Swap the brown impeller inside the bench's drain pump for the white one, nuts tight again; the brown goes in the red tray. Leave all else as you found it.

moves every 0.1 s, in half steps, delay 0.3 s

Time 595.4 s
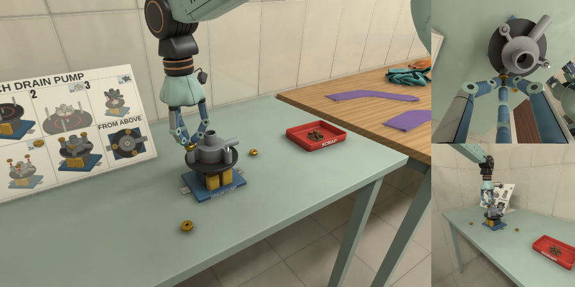C530 R481567372500600500557500418009t500488646i511506646m489506646e541486313

R501512502500594500500
R499512502502616499500m501499501
R498512501502620499500i500502502
R500512500500620500500
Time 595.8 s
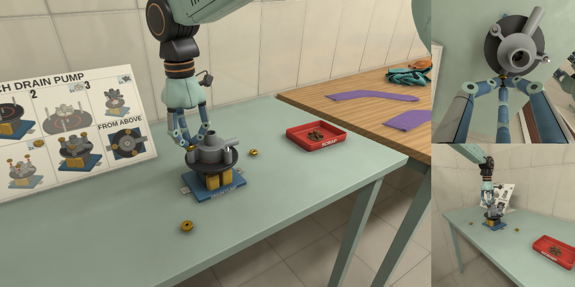C530 R481568372500600500524500403008t500488646i510505645m489507646e542486313

R501514502499622498500
R501514502499622498500i500503502
R500514500499620498500m501498500
R500514500499618498500i501504502
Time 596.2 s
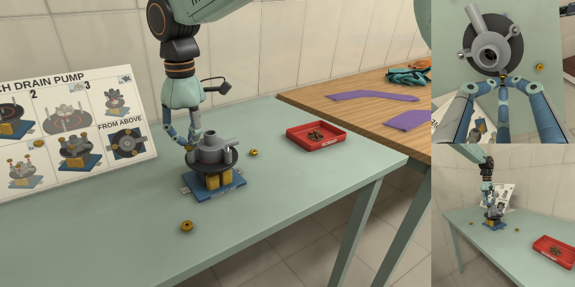C530 R481568372499600500440500420008t500488646i510504646m489507647e542486313

R500514500501620498500
R500514500501620498500i501505502
R500514500500622500500
R500514500500618500500m502498500
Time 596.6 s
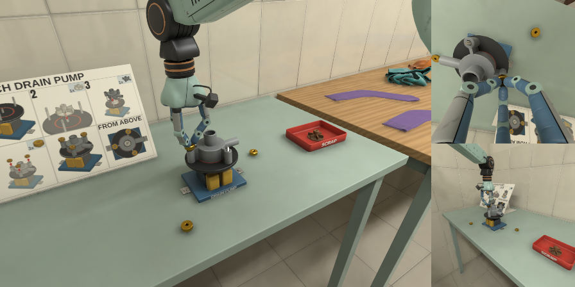C530 R481568372499600500400500497008t500488646i510504646m489506647e542486313

R502514499499620498500i502506502
R500514500499620498500
R500516500500620500500i502506502
R499516498498622501500i502507502
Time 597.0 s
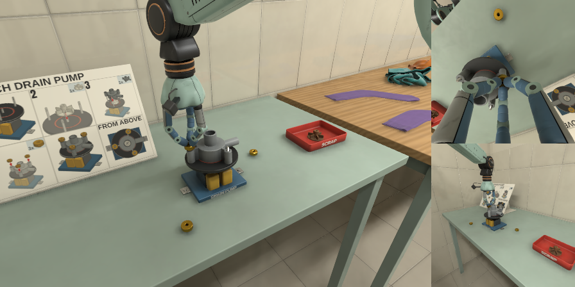C530 R481568372500600501436499577008t500488646i510504646m489506647e542486313

R499514498498622501500
R498516499499618498500m502498499
R498516499500620500500i502507502
R498514501500620500500
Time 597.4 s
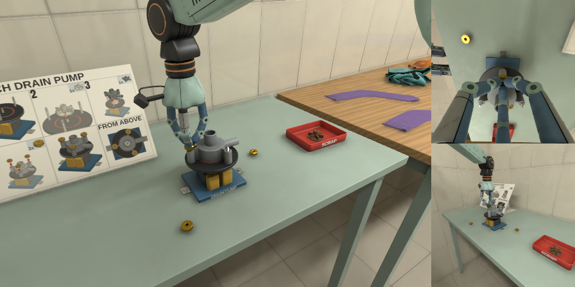C530 R481568372500600500520500598008t500488646i510505646m489506647e542486313

R498514501500620500500
R498514501500618500500i503506502
R498514501500622500500i503506503
R499514502500620500500
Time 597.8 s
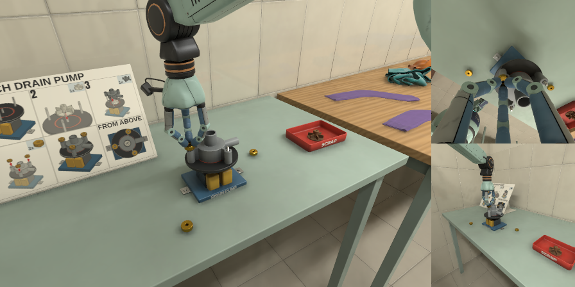C530 R481568372500600500589500546008t500488646i510506646m489506647e541486313

R499512502500610500500i503506503
R499504502500572500500m503497499
R500496500500518500500i504506503
R500494500500456500500i504505503
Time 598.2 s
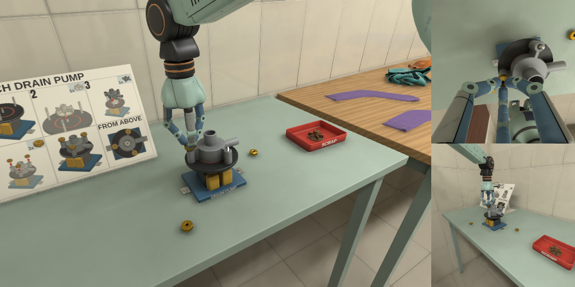C530 R481568372500600500592500461008t500488646i510506646m489506647e541486313

R500498500500406500500i502500501m501499499
R500500500500386500500i498496498m499501500
R500500500500382500500i497495498m498502501
R500500500498382501500
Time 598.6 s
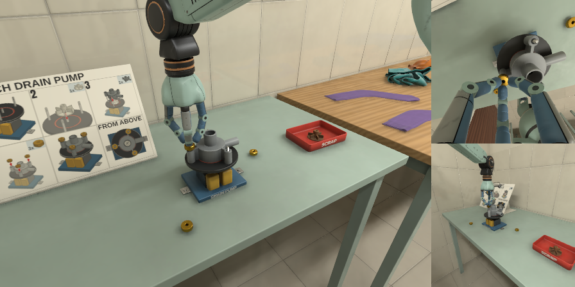C530 R481567372500600500599500486010t500488646i513511649m492504646e542486313

R500500500498382501500
R501500502498382501500
R500500500500382500500
R500500500500380500500
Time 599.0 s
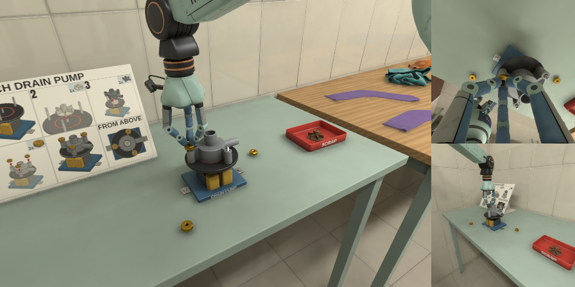C530 R481567372500600500573500568008t500488646i510507647m490505647e542486313

R500500500498384501500
R500500500498382501500
R500502500498388501500
R500510500500432500500
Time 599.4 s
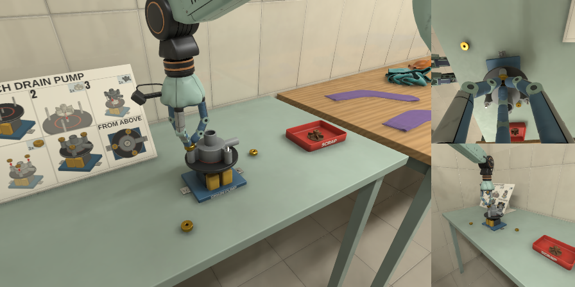C530 R481567372500600500493500600008t500488646i510507647m490506647e542486313

R500518500500484500500
R500516500500546500500
R500516500499594498500i501500500m500501500
R500514500499618498500
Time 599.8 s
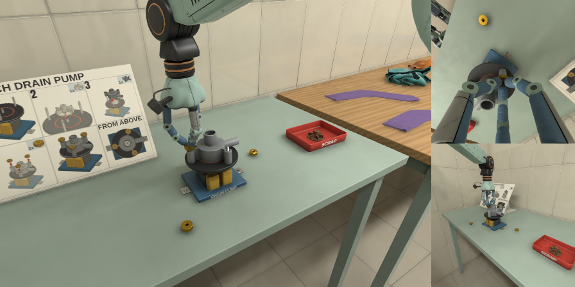C530 R481568372499600500445499583007t500488646i510506646m490505646e542486313

R499514498499622498500m499501501
R499514498500620500500i501502501m499501501
R499514498500622500500
R499514498500620500500i501503502m498500502
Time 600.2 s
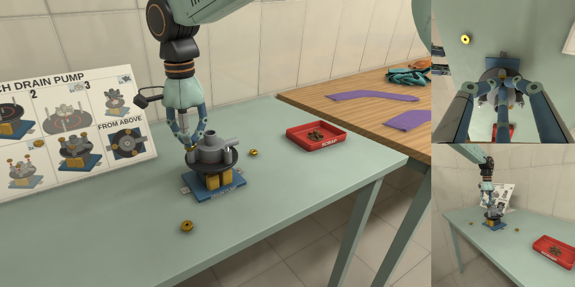C530 R481568372500600501508499600007t500488646i510505646m490506646e542486313

R499514498500622500500
R499514498500620500500i501504502
R500514500498622501500m497499502
R500514500498622501500i500505502
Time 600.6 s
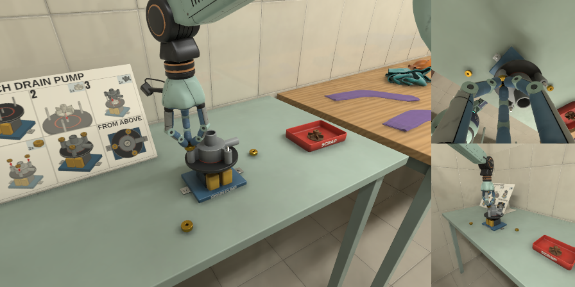C530 R481568372500600501583500556007t500488646i510504646m491507646e542486313

R499512498499612498500m495497502
R498504499499572498500i500507503m495497503
R496494499500520500500t500494500i507511503m488500503
R498494499500464500500t500488500i513514502m481504502
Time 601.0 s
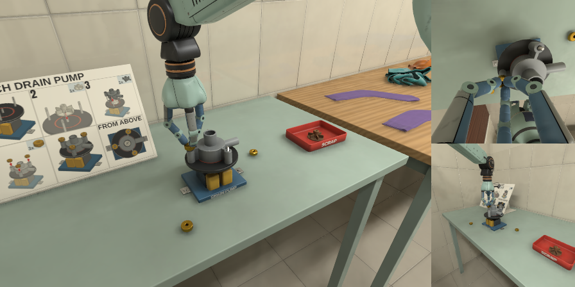C530 R481568372500600500592500461007t500488646i510503646m493509646e542486313

R499494498500420500500i512508500m484506500
R500496500498404501500i507501498m494504498
R500498500498402501500i502497498m502502498
R500498500500398500500i500497499m504501499
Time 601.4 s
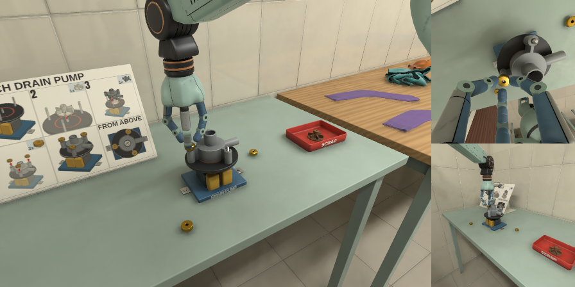C530 R481567372500600500598500481032t500478646i519515648m477510648e541486313

R502498499500398500500
R502498499498400501500i499499500
R501498502498408501500
R499498502500442500500
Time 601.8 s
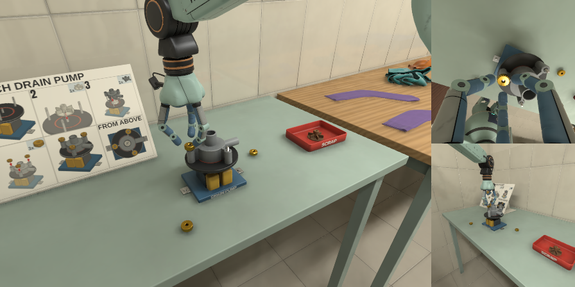C530 R481567372500600500589500546033t500476646i521513646m478512646e542486313

hold
R499500498
hold
hold
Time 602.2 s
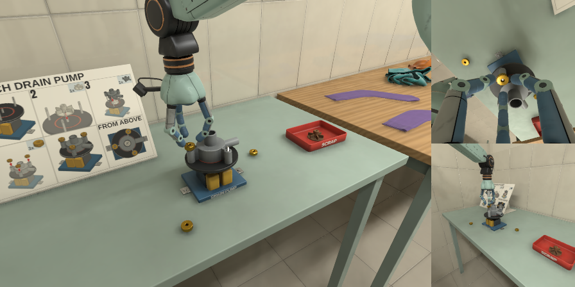C530 R481566372500600500552500585032t500476646i521512646m479512646e542486313

hold
R500512500
R500522500
R501526502
R501524502
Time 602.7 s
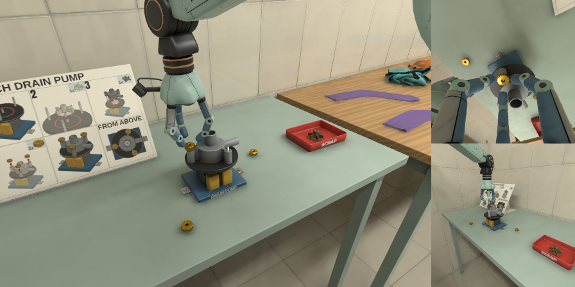C530 R481567372500600500553500585032t500476646i521512646m479512646e542486313

R502516499
hold
hold
R498502501t500505500i496497500m503498500
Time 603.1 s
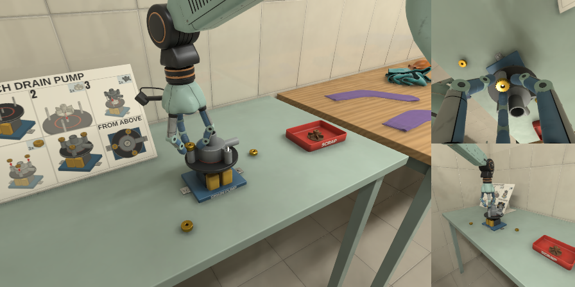C530 R481572372500600500553500585032t500476646i521512646m480512646e541487314

hold
hold
Rt500505500i496498500m503498500
Rt500499500i496498500m503498500
Rt500499500
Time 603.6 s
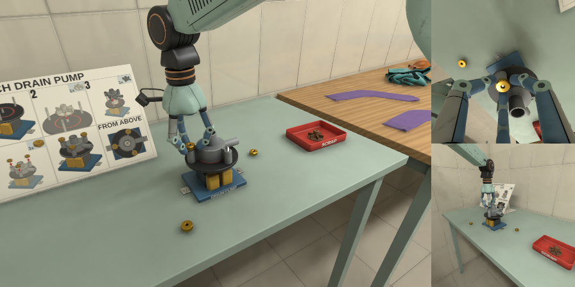C530 R481572372500600500553500585025t500480646i518510647m482511646e541487314

Rt500504498i495497497m504497498
Rt500512496i488493493m511493494
R499500498500506500500t500514494i485492491m515492492
R500500500500538500500m514492492
R500500500500572500500i485492492m514491492
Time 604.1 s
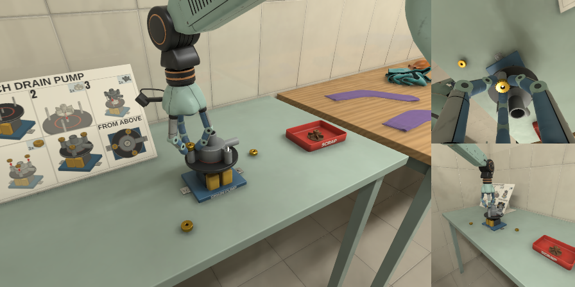C530 R481572372500600500553500585021t500481646i515508647m484509646e541487314

R500500500500590500500i484493492
R500500500500592500500t500511495i483496492m511488493
R500498500502592499500
R500498500502586499500i482498492m509485493
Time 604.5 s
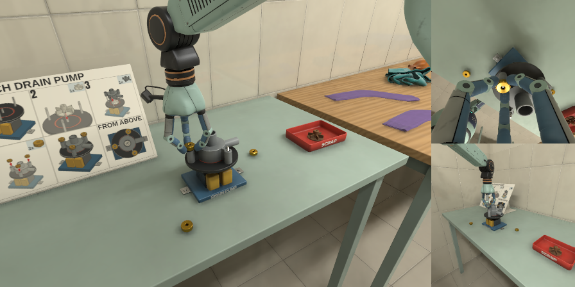C530 R481572372500600500585500553019t500483646i516505646m486513646e541487314

R500500500500554500500t500512494i480498490m511484491
R500500500500518500500t500514493i477498489m513482490
Rt500516492i476498488m515480488
hold
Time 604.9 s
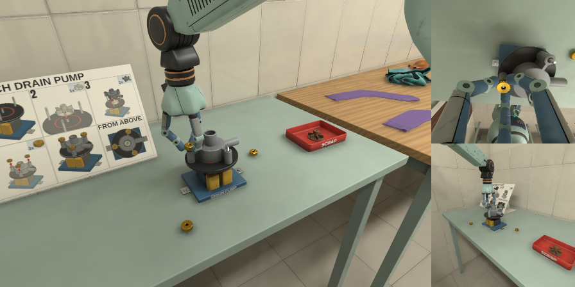C530 R481572372500600500600500499019t500483646i516504646m487513645e541487314

Rt500512495i484495492m514488492
Rt500504499i494500498m504494498
Rt500499500i501501500m499500500
Rt500497500i502502500m497501500
Rt500496500i503503500m496501500
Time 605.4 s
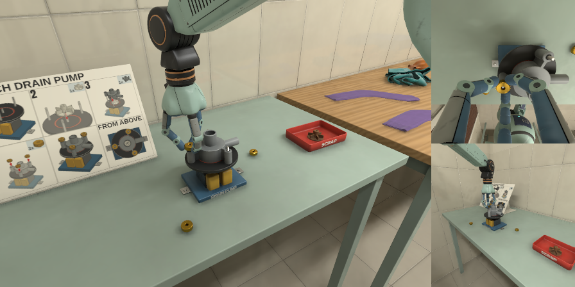C530 R481572373500600500600500498018t500483646i516503645m487514646e541487314

hold
Rt500498500
Rt500499500i501502500m499499500
R500494500t500497500i502504500m497499500
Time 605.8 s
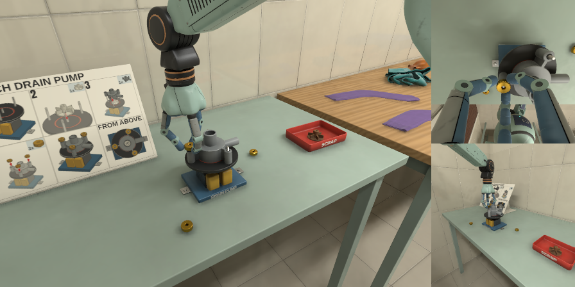C530 R481572372500600500600500498026t500479646i519506646m484515646e541487314

R500472500i502505500m496498500
R503448503500496500500i501504501m496498501
R522428518500484500500t500499500
R542422537500472500500t500499500
R570448559500466500500i500501500
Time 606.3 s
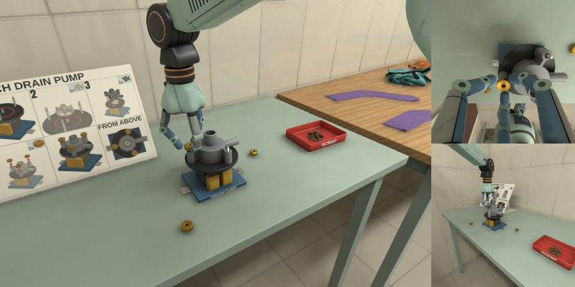C530 R481568372500600500600500498031t500476646i521510646m480514646e542486313

R589480576498464501500
R598504583498464501500
R597520582499464498500
R592540577501464498500
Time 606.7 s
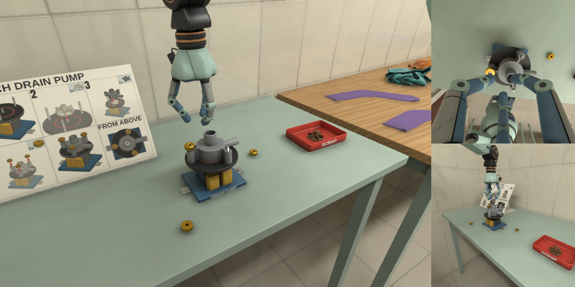C530 R492555382499600500598500519033t500475646i521512647m478513647e548485316

R584560571502464499500
R570584560500464500500
R553600545500464500500
R533604528502464499500
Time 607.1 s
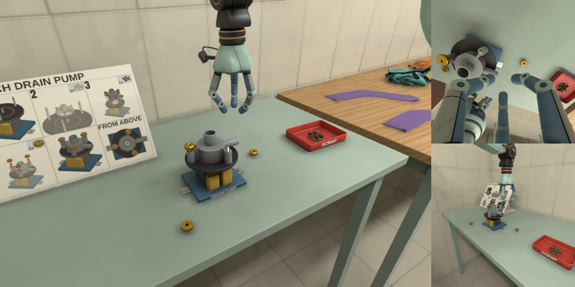C530 R513561399500600500589500545034t500475646i521513646m478513647e554490324

R517594514502464499500
R507574504500464500500
R502550501500468500500
R500526500502480499500
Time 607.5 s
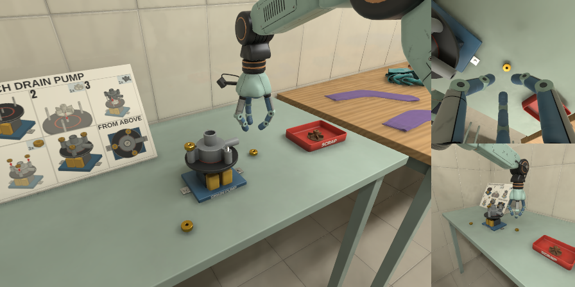C530 R523582408500600500574500568034t500475646i521513646m478513647e555497332

hold
hold
hold
hold
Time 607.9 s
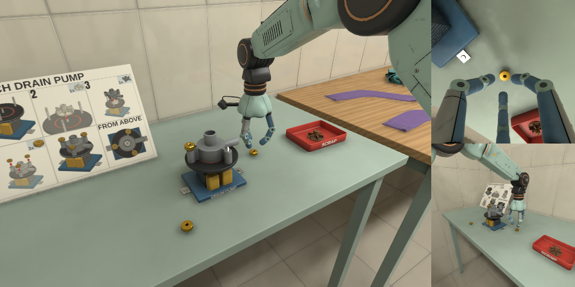C530 R524592409500600500559500581034t500475646i521513646m478513647e555499333

R501520504
R504542507
R504546505
R501536502t500505500i495497500m505497500
